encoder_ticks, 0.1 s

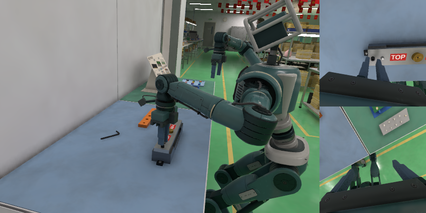R joints 128 50 -92 121 -55 100 -106, 317 -178 227, 0 0 -100, 0 -100 0, 110. L joints 92 102 -81 116 -86 100 -165, 297 481 85, 0 0 -100, 0 -100 0, 20. Torso joints 265. Base. Camera -30 1109 458, 46 -83 -33, -86 -50 5
3504,2622,1001,3427,1424,3189,838,110,3094,3206,1123,3371,1072,3184,170,20,265,0,0,2048

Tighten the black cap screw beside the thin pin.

3503,2622,1001,3427,1424,3189,838,110,3110,3193,1169,3350,1093,3242,168,20,265,0,0,2048
